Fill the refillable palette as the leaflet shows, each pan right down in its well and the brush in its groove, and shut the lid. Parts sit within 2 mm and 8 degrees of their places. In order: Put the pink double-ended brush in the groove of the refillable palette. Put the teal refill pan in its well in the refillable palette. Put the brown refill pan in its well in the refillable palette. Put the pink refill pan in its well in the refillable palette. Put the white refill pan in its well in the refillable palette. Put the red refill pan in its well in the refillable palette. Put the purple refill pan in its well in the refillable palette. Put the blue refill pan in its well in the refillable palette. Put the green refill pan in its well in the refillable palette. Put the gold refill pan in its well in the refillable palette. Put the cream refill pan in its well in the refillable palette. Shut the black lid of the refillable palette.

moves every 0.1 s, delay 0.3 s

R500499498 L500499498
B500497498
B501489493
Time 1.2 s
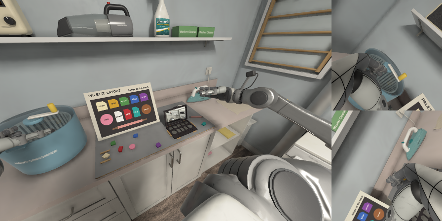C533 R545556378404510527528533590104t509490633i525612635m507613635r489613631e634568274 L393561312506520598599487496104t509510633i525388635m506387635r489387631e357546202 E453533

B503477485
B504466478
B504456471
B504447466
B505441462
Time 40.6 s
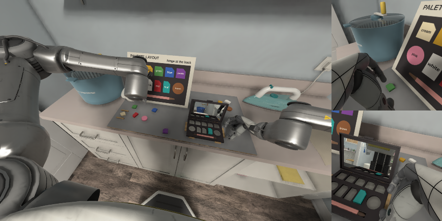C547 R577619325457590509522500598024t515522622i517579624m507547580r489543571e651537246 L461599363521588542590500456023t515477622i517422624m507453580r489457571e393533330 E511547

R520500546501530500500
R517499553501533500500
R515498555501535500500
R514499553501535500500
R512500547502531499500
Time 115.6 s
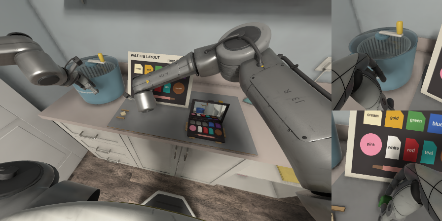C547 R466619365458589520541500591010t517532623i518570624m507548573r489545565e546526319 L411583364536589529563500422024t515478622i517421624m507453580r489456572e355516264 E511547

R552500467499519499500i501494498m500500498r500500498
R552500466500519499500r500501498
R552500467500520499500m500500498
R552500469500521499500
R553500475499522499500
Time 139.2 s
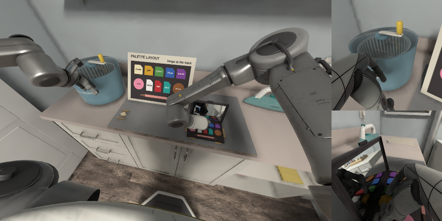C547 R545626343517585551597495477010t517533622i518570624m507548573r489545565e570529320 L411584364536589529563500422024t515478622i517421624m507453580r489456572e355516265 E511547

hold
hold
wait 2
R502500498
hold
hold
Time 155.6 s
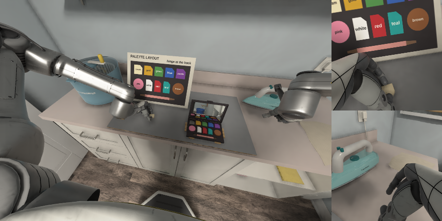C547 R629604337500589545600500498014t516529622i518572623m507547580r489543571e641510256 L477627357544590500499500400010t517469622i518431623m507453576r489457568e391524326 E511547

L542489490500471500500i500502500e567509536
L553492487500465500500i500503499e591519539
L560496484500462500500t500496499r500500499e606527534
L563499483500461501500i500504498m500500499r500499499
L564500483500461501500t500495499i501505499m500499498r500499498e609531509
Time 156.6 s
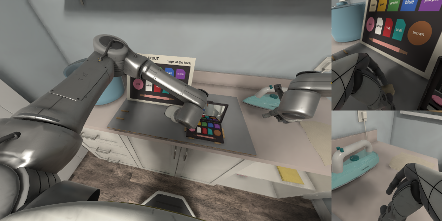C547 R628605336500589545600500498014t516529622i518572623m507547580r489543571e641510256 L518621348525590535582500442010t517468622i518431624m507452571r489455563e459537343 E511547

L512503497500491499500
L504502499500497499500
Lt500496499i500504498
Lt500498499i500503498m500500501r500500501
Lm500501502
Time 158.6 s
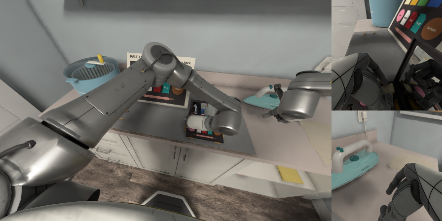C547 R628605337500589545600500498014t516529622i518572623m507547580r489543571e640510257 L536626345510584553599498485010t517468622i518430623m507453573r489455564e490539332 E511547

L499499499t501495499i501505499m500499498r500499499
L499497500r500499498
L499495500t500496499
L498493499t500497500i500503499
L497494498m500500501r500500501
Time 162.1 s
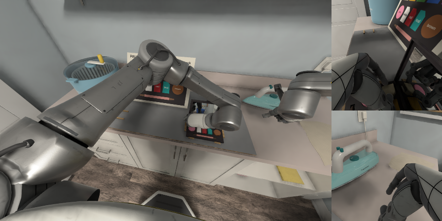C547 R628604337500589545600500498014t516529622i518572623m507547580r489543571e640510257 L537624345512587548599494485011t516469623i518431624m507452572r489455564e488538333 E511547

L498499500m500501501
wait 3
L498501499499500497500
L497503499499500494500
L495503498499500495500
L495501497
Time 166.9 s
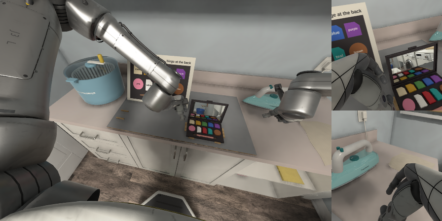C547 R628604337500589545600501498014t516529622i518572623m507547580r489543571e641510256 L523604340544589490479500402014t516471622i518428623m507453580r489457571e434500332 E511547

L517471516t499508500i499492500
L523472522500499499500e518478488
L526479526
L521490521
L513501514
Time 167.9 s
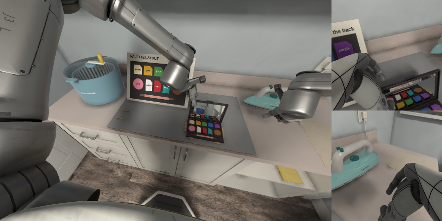C547 R628604337500589545600500498014t516529622i518572623m507547580r489543571e641510256 L538594354545589490480500402028t515480622i517418623m507453580r489457571e445491328 E511547

L499520498e506518509
L497513491
L495510483
L493507477
L492505473m499501507
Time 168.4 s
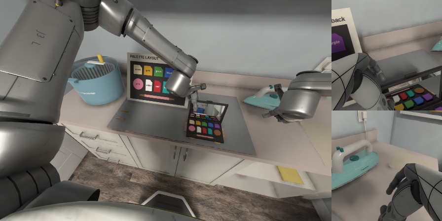C547 R628604336500589545600500498014t516529622i518572623m507547580r489543571e641510256 L541603358545589491480500402029t515480622i517418623m507453576r489457571e449500333 E511547

L491505469
L491505466m499501508
L491507465e500507504
L492509466m500499507e504508504
L493512467m500498505
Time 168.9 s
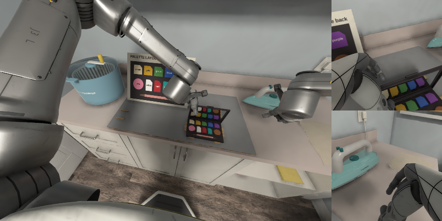C547 R628604337500589545600500498014t516529622i518572623m507547580r489543571e641510257 L538602346544590492480501402028t515480622i517418623m507454576r489457571e448499333 E511547

L493513467m500498504
L492516469
L493520472m500499500
L494524476m500499499e516525509
L495525480m500500496e517526508
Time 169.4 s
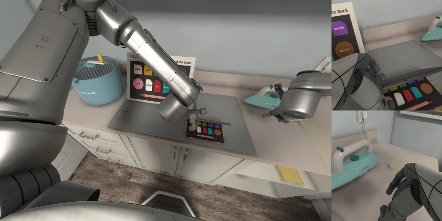C547 R628604337500589545600501498014t516529622i518572623m507547580r489543571e641510256 L535607329545589491480500402028t515480622i517418623m506453584r489457571e450503334 E511547

L496524485
L497520489m500501497
L497515493
L498511495
L498509497
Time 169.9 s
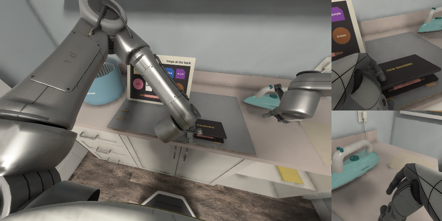C547 R628604337500589545600501498014t516529622i518572623m507547580r489543571e641510256 L533619319545589491480500402029t515480622i517418623m506452581r489457571e457515338 E511547

L498507498
L498505498
L499504498
hold
hold
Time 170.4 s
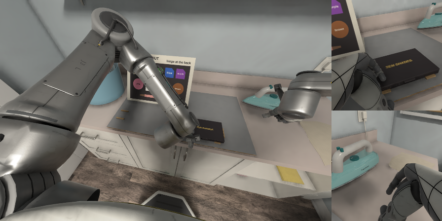C547 R628604337500589545600500498014t516529622i518572623m507547580r489543571e641510256 L533624318545589491480500402028t515480622i517418623m506453580r489457571e459522340 E511547

hold
L498499499t499504503i498496505
L497495500t498507507i498491510
L495488502t497512510i498485513
L492483504t497513508i499483510e488479496
L485476506t498511504i501487504
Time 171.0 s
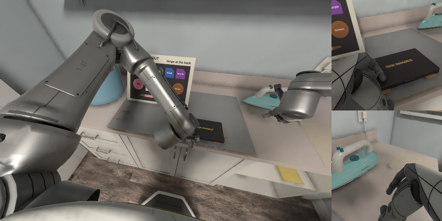C547 R628605337500589545600500498014t516529622i518572623m507547580r489543571e641510257 L533625318545589491480501402029t514481623i517418623m506453580r489457571e460523340 E511547

L477470508i501497500
L469467510t500501500
L463467511i500501499
L460466511e445462478
L461467511e445462473
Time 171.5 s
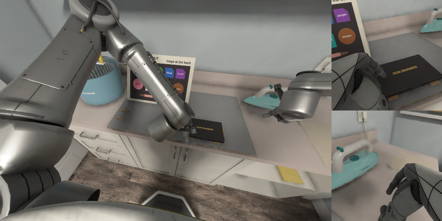C547 R628605337500589545600501498014t516529622i518572623m507547580r489543571e640510256 L527615320545589491480500402055t511497634i516399636m506453580r489457571e450512338 E511547

L465470510t500501500e449468471
L470474509e456475472
L477481507e468482478
L484488505e480488485
L492494502e491494492
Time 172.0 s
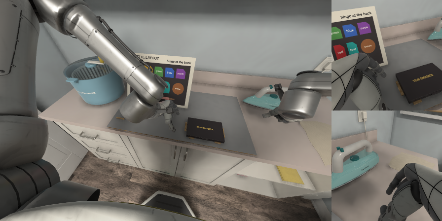C547 R629604337500589545600500498014t516529622i518572623m507547580r489543571e641510256 L507597327545589491480500402054t511497634i516400635m506453580r489457571e419491324 E511547

hold
hold
L499500499
hold
hold
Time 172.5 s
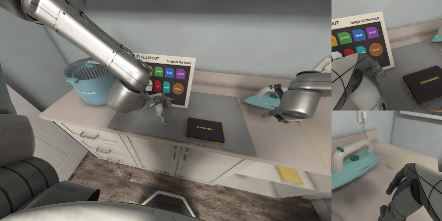C547 R629604337500589545600500498014t516529622i518572623m507547580r489543571e641510256 L502593329545589491480500402054t511497634i516400635m506453580r489457571e414488319 E511547

hold
hold
hold
hold
hold
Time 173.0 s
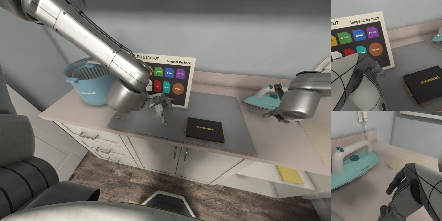C547 R629604337500589545600500498014t516529622i518572623m507547580r489543571e641510256 L502593329545589491480500402054t511497634i516400635m506453580r489457571e414488319 E511547

hold
hold
hold
hold
hold
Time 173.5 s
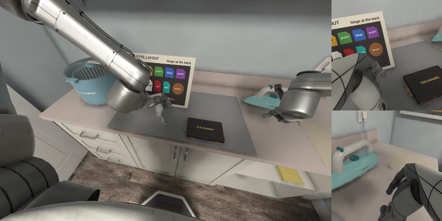C547 R629604337500589545600500498014t516529622i518572623m507547580r489543571e641510256 L502593329545589491480500402054t511497634i516400635m506453580r489457571e414488319 E511547

done
